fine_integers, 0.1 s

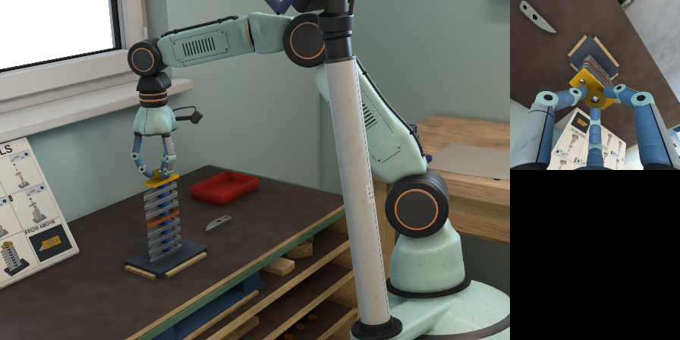R 437 294 229, -1 0 -100, -50 87 1, 27, tips 0 -21 146, 19 12 146, -18 11 146. Base. Camera -809 1021 707, 74 -59 -32, -63 -77 -4
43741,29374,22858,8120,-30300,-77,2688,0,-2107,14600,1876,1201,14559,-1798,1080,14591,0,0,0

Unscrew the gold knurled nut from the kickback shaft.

43758,29276,22950,14602,-27752,-59,1196,0,-821,14045,359,129,13714,-214,87,13757,-12,-9,0
